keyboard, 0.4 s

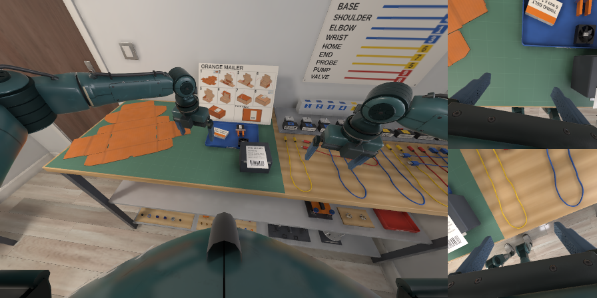R 321 345 298, 6 99 16, 95 0 -30, 110. L -102 361 441, 5 99 16, 95 0 -31, 110. Base. Head 0 45. Camera 1354, 0 71 71, 100 0 0

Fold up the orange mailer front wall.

B 10 22 0.5
